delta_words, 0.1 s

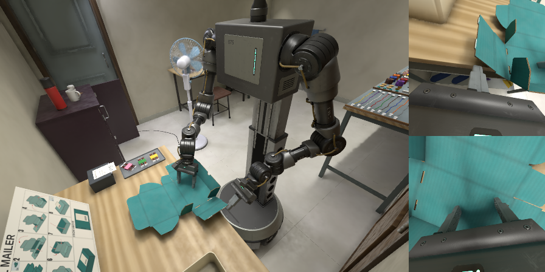R -157 767 622, -14 94 -32, -91 0 40, 76. L 50 747 463, -70 59 -40, -49 0 87, 0. Base. Camera 1584, -5 60 80, 100 8 0

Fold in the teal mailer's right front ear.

R down 7 away 1 tipaway 0 open 1 L right 17 up 10 away 19 tipaway 2 cw 1 tipright 3 B500500500
